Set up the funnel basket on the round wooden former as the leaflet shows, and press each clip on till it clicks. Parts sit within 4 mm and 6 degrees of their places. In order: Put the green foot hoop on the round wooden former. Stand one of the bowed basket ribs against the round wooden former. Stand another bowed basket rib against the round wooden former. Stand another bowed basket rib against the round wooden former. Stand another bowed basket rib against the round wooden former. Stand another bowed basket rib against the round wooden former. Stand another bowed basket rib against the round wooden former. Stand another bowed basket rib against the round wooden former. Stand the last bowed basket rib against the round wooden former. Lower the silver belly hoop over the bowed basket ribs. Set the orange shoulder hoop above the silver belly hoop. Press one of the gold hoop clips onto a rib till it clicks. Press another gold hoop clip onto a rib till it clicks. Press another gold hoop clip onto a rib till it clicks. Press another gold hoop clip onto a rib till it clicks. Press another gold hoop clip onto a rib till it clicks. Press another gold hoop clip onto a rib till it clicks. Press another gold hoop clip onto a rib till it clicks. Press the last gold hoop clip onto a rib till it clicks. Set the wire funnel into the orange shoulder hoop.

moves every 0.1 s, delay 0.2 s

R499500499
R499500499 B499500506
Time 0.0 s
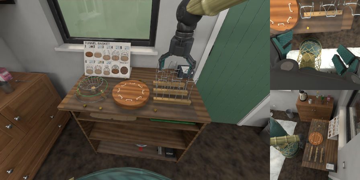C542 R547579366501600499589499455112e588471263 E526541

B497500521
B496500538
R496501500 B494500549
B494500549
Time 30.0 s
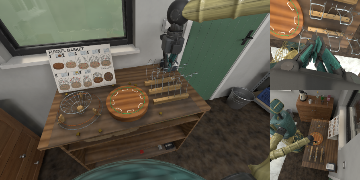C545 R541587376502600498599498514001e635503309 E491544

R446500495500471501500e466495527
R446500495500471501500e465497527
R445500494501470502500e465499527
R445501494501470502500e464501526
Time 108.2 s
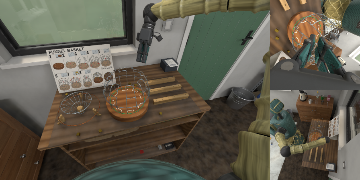C545 R509586393483585450472447420011e604511341 E491544

R459500465506486499500e473484499
R459501465505486500500e471486499
R458501464505485500500e470487499
R458501465505485500500e469488499
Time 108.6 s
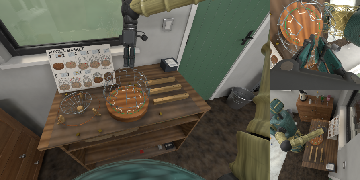C545 R491584378497592460490460409011e593500338 E491544

R458500465506486501500e468488499
R459501465505486501500e468489498
R459502465505486501500e466490498
R459505466505485502500e465492498
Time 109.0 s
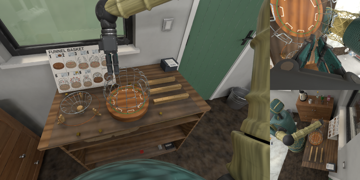C545 R473585363505595468510468406011e579495338 E491544

R460513468506484502500e465495500
R463522470506484502500e464500503
R469534476505484503500e466505506
R474543482505485504500e469509509
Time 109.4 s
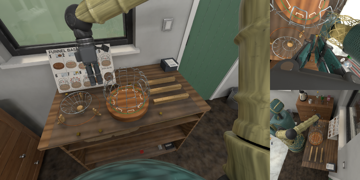C545 R456589349510597478533476409011e563491337 E491544

R478547486505486504500e470513511
R480549488505486504500e470515511
R481549489505486504500e470516511
R482550489504486504500e469517511
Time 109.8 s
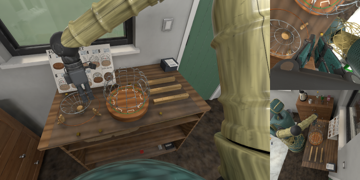C545 R445607341509599487554484417011e548494341 E491544

R486549492503490503500e471518510
R492548495502494502500e476519509
R497538498e483515507
R500526500e490510506
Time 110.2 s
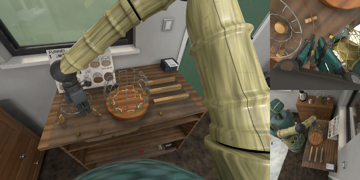C545 R438628337507600494568491427011e534502345 E491544

R500513500
R501505500
hold
hold
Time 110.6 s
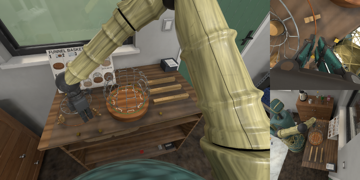C545 R437638336507600494569491428011e528507348 E491544

hold
hold
R499508502500500501500
R499516503
R499519502e494510505
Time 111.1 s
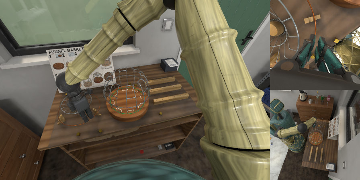C545 R437638337506600494569492428011e529507348 E491544

R500517500e495509505
R501510499
hold
hold
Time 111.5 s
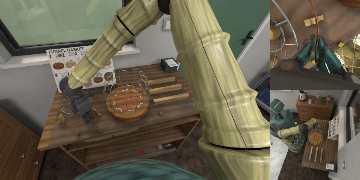C545 R437645337505600494569492428011e526510350 E491544

R500500500501499501489
hold
R500500499500500500500
hold
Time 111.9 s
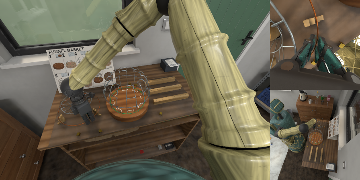C545 R437646337505600495570493428011e526510350 E491544

R499499500
R499493501497500498500
R499486501495500495500
R499481502493500492500
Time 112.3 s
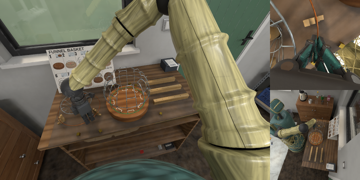C545 R437646337505600495570493428004e526510350 E491544

R498478502490500490500e501512508
R497479502488500489500e497518510
R498484503487500487500e490520509
R497488502486500487500e484522508
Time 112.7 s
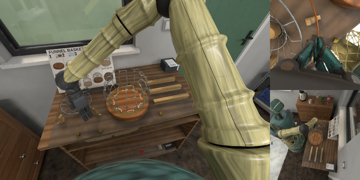C545 R437638338515598484568478430004e527513352 E491544

R497491502486500487500e482523508
R498494501486500486500e480524507
R499496501487499486500e478525506
R499498501487499487500
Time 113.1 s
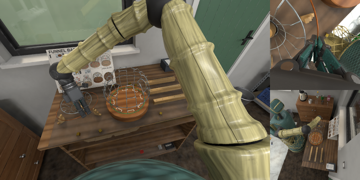C545 R436632339532588466561453437004e522522355 E491544

R498498501487500487500
R499498501490500490500
R500496500494500494500
R501487499499500499500
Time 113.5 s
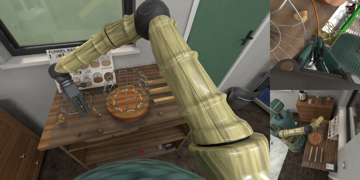C545 R435631340548572450550431448004e513532357 E491544

R502479498503500502500e509484496
R502472498506500505500e515475494
R502470498506500506500e517473493
R501474499505500505500e515477493
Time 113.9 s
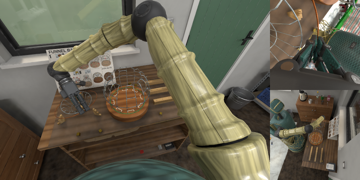C545 R435625340550569448548428450004e513530357 E491544

R501483498503500503500
R500492499501500502500
hold
hold
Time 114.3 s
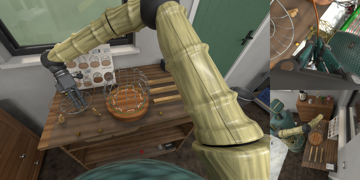C545 R436615339545576454553435445004e519521354 E491544

hold
R503494502501501500500
R507486504501502500500
R512476506500503501500e518487499
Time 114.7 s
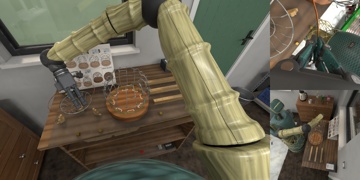C545 R436614339545577454553436445004e519520354 E491544

R516468508500504501500e524485498
R519460511500505500500e529481495
R523455512500506500500e532479493
R526454512500506500500e535478492
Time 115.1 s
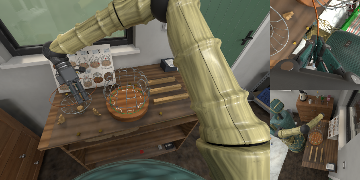C545 R440605341542577452552437442004e527515353 E491544

R530457511499506500500e538480492
R536466508499506500500e542482492
R543475505500507500500e548485492
R549486501500507500500e553489492
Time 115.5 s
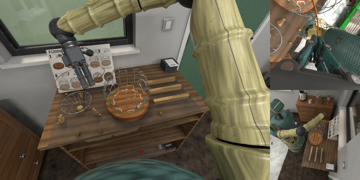C545 R451586346537577449546437438004e542505349 E491544

R553494499500506500500e555493491
R554498498500506500500e556496490
R553499497500506500500e556498488
R550500497500505500500e552499487
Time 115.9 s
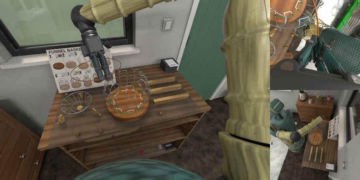C545 R472579347531578445540437433004e565500345 E491544

R545501497500505500500e546501487
R535504498500504500500e536503490
R525509499e525504495
R514518500500501499500e512507501
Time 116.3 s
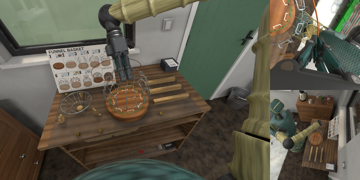C545 R494579346525578443535437430004e588500340 E491544

R506524500e503509506
R501522500e500508507
R500516500e499505505
R500509499
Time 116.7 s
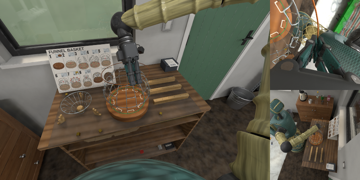C545 R501586345524578442533437430004e595503340 E491544

hold
hold
hold
R499505501501500500500
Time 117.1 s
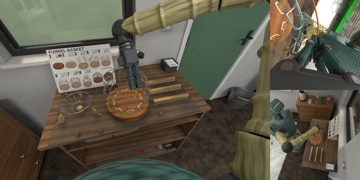C545 R502590345524578442533437430004e594504341 E491544

R499510502
R499513502501499500500
R500513501e500506505
R500512500
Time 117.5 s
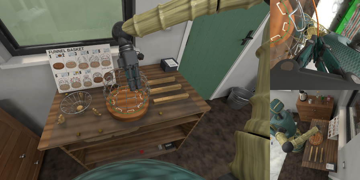C545 R501593346525578443533438429004e594505342 E491544

R500509500501500501506
R499505500
R499502500
R500503499505500502500
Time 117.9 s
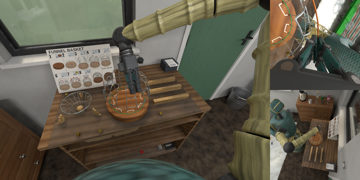C545 R501598346524579444534439429004e593507343 E491544

R501506498511500505500
R501508497515500507500e518493487
R501509497516500508500e520494486
R501510498514500507500e517494487
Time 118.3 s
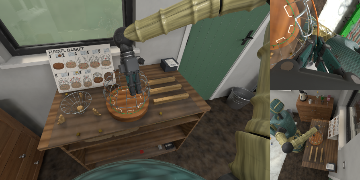C545 R502600346521585452537448423004e595505341 E491544

R501508499511501506500
R500504499506501503500
R500501499502500501500
R499500500
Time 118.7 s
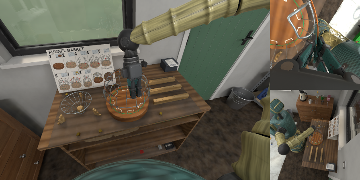C545 R502604345512594469540467415004e602503336 E491544

hold
hold
R500500499500500500510
R500500500500500500505
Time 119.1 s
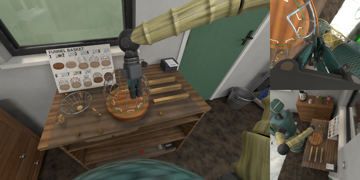C545 R502604345512595470540467415004e603502335 E491544

hold
hold
R500498500
R500491500
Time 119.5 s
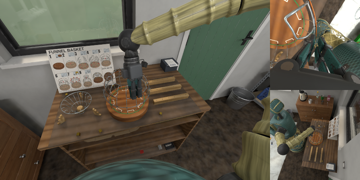C545 R502604345512595470540467415011e603502335 E491544

R499482500e503495494
R499471500e505492490
R499463501500499500511e505490488
R498465501501496500500e502490489
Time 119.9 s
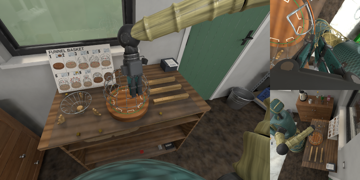C545 R502599345512595470540468415011e603501334 E491544

R496474499501493500500e497492493
R489487495502489500500e489493499
R481497491503486500500e479493505
R470503485504481500500e468493510
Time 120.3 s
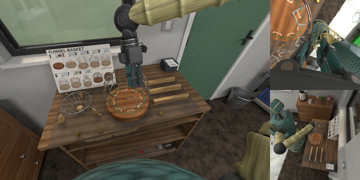C545 R501585345513595472547469417022e604497329 E491544

R461504481505476501500e460492512
R456507479505472502500e456494512
R456512479505470503500e455497513
R461521482505469504500e460503515
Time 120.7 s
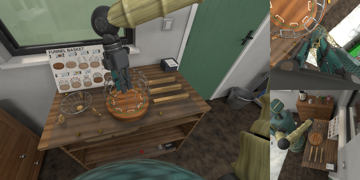C545 R487587339520597484571474434022e592494333 E491544

R466529486505468505500e466509517
R472539490504469506500e471517520
R477546493503469506500e476521522
R480549495503469506500e479525523
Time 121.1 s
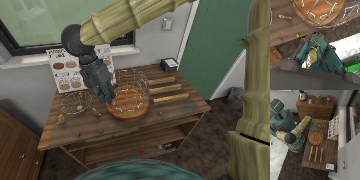C545 R470597332518598500595482473022e573494339 E491544

R481549495502470507500e482528524
R481549495502470507500e483531524
R482548495501470507500e484532523
R483545495500473507500e487532520
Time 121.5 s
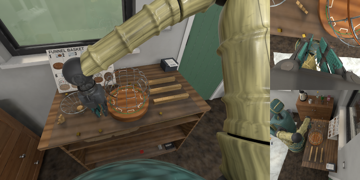C545 R461618329508599510598491517022e563505349 E491544

R485539496500477506500e490530518
R490528497500482504500e493524513
R493518498500488503500
R497509499
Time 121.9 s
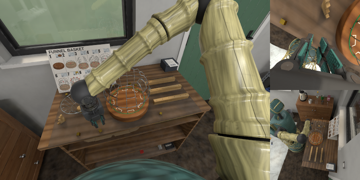C545 R454635327496599510585498553022e555518358 E491544

R500503500500499501500
hold
hold
hold
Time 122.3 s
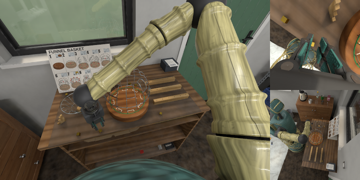C545 R453639327493599510581500559022e554522360 E491544

hold
R498505500
R496512501
R495517502e492513506
R495519502e492515507
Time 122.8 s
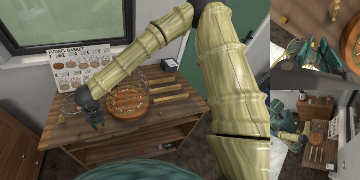C545 R453640327493599510581500559022e554522360 E491544

R497518502e493511506
R499514501500499501500e495507503
R499507500e499504502
R500501500500500500500
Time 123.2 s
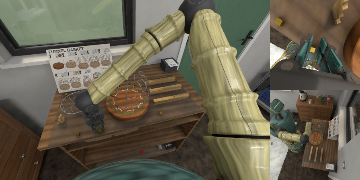C545 R451647328493599510581500559022e550528363 E491544

hold
R500500500500500500478
hold
hold
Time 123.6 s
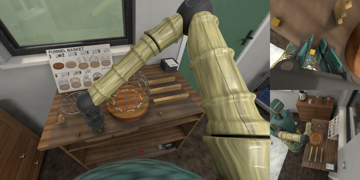C545 R451649328493599510581500559022e550529363 E491544

hold
R500498499
R500491499
R500482500
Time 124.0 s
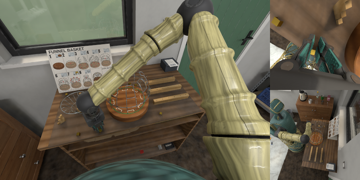C545 R451649328492599510581500559014e550529363 E491544

R501469502500498500500e514484493
R503458503500496500500e521481490
R505452504500493500500e527480489
R507450506500491500500e531482489
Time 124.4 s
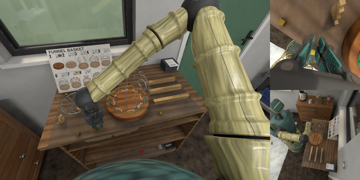C545 R451642328492599510580500560014e553524361 E491544

R509450510500490500500e534485489
R513452514500490499500e537490490
R517455519500489499500e540495490
R521460523499489500500e542499491
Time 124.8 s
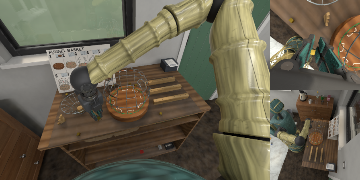C545 R454620331491599509572500569014e567516356 E491544

R523466525499490500500e541502492
R523471525500491500500e536504492
R518480520501493499500e526504494
R511487513501496499500
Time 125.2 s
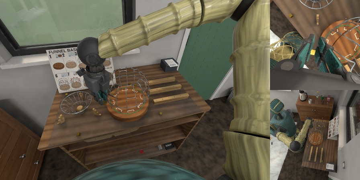C545 R463603340489599507560501580014e585515352 E491544

R504494506
hold
R500500500500500500500
hold
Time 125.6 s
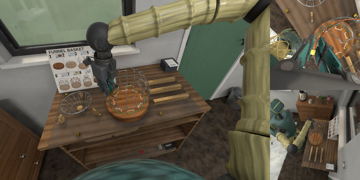C545 R469596346490599507554500584014e593516350 E491544

R500501500
R501505503
R502510505
R503513506
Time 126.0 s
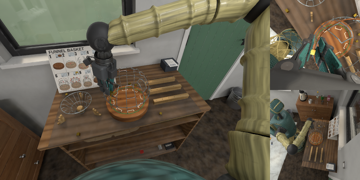C545 R469596346490599507554500584014e593516350 E491544

R502514505
R500514503e500509505
R499514501
R499513501
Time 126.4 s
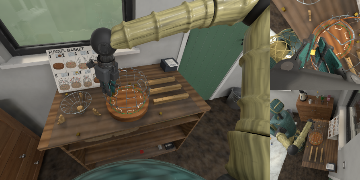C545 R470601349490599506554500584014e593519351 E491544

R499511500
hold
R500508500
hold
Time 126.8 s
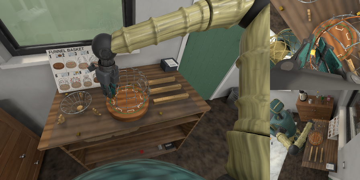C545 R469605349490599506554500584014e592521353 E491544

hold
R500509501
R500510501
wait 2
R500503501
R500497501e504502500
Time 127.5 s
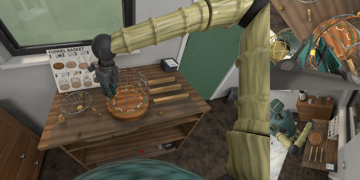C545 R469605349490599506554500584014e592520353 E491544

R500496500e503502500
Re501500500
hold
hold
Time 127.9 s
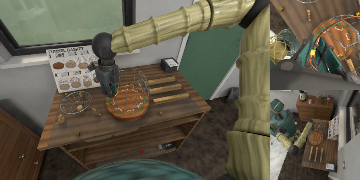C545 R469604349489599507554500584014e593521352 E491544

R501494500
R501485498
R500476495
R498472494e502489493
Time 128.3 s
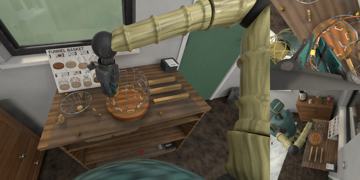C545 R470602349490599507554500584014e593520352 E491544

R497474495
R498482497
R498495498
R498506499
